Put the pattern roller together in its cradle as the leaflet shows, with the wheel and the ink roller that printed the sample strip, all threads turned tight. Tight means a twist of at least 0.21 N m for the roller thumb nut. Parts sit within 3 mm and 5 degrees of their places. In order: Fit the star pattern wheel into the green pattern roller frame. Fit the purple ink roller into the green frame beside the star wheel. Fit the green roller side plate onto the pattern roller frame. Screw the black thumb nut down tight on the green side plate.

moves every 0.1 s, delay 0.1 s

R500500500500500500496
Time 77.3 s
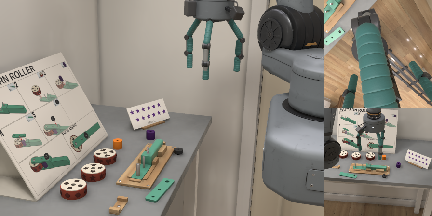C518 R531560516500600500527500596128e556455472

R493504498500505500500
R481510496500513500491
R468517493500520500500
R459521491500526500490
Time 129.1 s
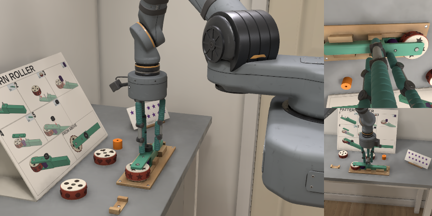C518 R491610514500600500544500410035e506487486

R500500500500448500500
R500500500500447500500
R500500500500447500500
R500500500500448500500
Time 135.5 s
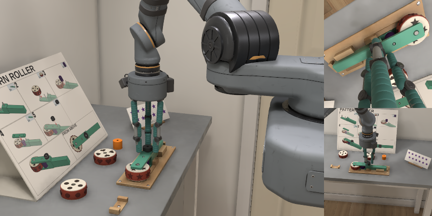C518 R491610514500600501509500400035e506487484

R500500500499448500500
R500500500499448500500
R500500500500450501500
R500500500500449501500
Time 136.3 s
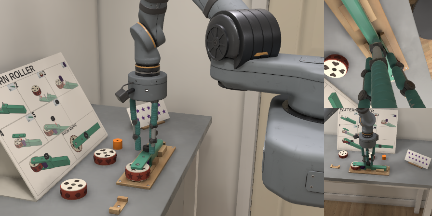C518 R491610514500600500600500509035e506485489

R500500500500449500500
R501500499499449500500
R500500500499449500500
R500500500500449500500
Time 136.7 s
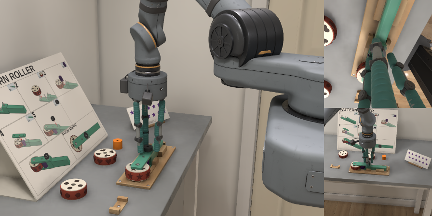C518 R491610514500600500572500570035e506484490

R500500500500449500500
R500500500500449500500
R500500500500449500500
R500500500500449500500
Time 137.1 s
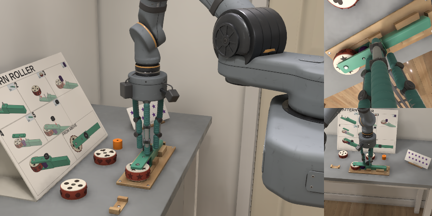C518 R491610514500600500492500600035e506484492

R500500500500450500500
R500500500500449500500
R500500500500452500486
R500500500499470500500
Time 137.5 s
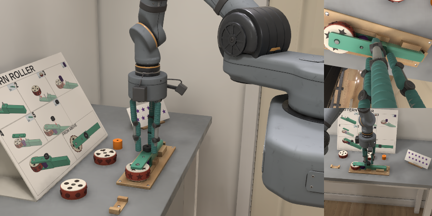C518 R491610514500600501425500566035e507483493

R500500500499488500500
hold
hold
hold
R500500500500500500493
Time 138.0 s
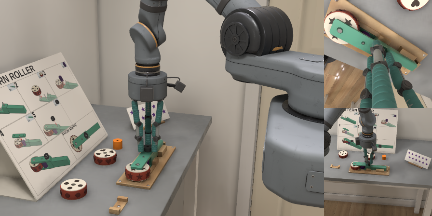C518 R491610514500600500413500550026e507483494

R500500500500500500504
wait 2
R500500500500521500500
R500500500500542500500
R500500500500550500500
R500500500500550500500
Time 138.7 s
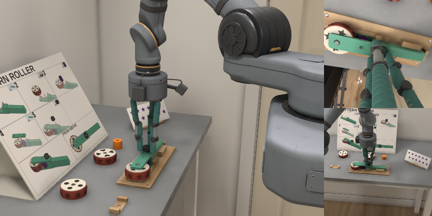C518 R491610514500600500440500580026e507483494

R500500500500550500500
R500500500500550500500
R500500500500550500500
R500500500500550500500
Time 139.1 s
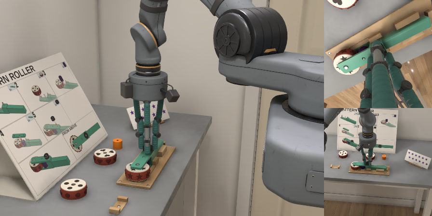C518 R491610514500600500513500599026e507484493

R500500500500550500500
R500500500500550500500
R500500500500550500500
R500500500500550500500
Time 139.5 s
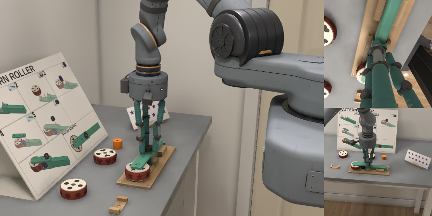C518 R491610514500600500578500563026e506484491

R500500500500550500500
R500500500500550500500
R499500500500550500500
R499500499499549500500
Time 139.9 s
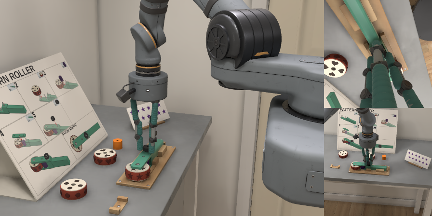C518 R491610514500600500600500492026e506485489

R500500499500550500500e500503491
R500500500500550500500
R500500500500550500500
R500500500500550500500
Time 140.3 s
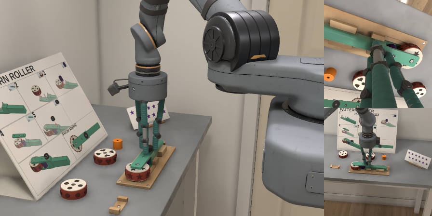C518 R491610514500600500566500425026e506487486

R500500500500550500500
R500500500500548500490
R500500500500540500500
R500500500500530500500
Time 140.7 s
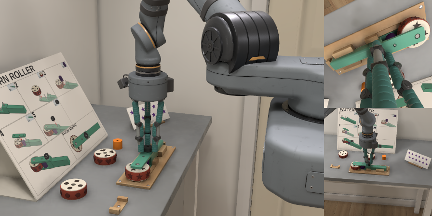C518 R491610514500600500500500400026e506488484

R499500500500527500500
R500500500500527500500
R500500500500526500500
R500500500500524500500
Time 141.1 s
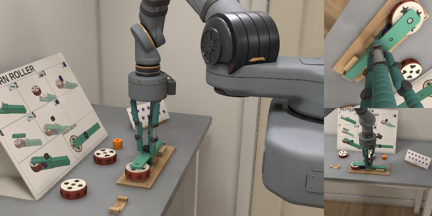C518 R491610514500600500459500409026e506489483

R500500500500516500500
hold
hold
R500500500500501500518
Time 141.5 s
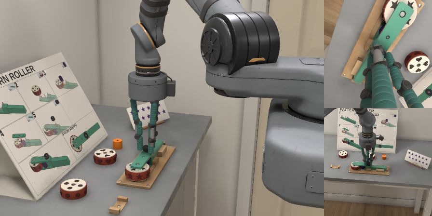C518 R491610514500600500444500417026e506489482

hold
hold
hold
hold
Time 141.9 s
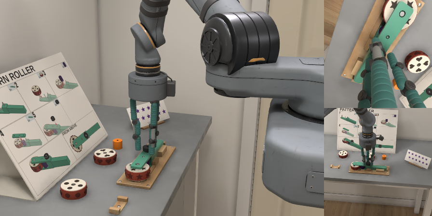C518 R491610514500600500443500418041e506489482

hold
R500498500500500500510
R500488500
R501476498500500500522
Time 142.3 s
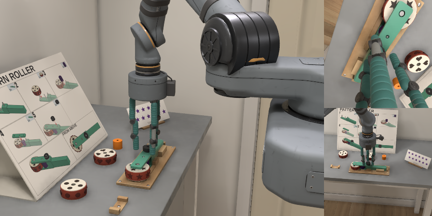C518 R491610514500600500443500418048e506489482

R505466494
R510460489499500500525
R514461484
R515465482499500500516
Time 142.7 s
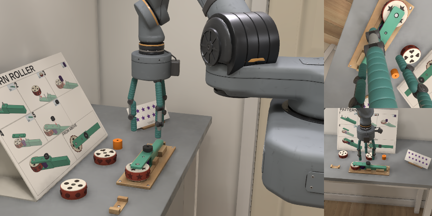C518 R494594510499600501443500418079e510478475

R513473484
R509481489
R505490495
hold
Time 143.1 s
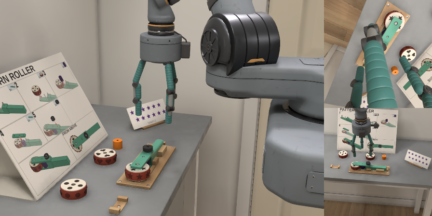C518 R498584504499600500443500418090e516469466

hold
hold
hold
hold
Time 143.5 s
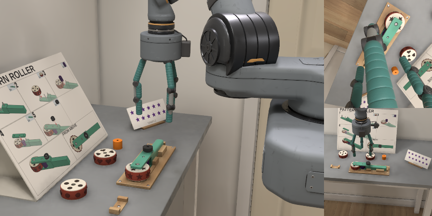C518 R499583504500600500443500418090e516469465

R500500500
hold
hold
hold
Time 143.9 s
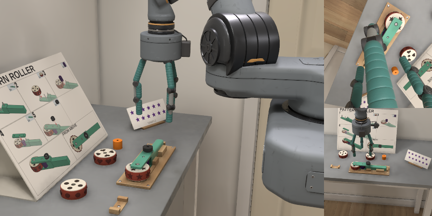C518 R499583504500600500443500418090e516469465

hold
hold
hold
hold
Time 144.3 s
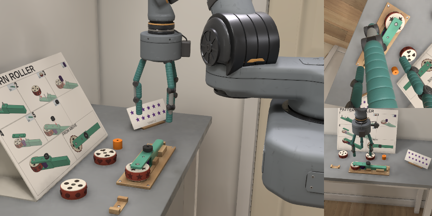C518 R499583504500600500443500418090e516469465

done
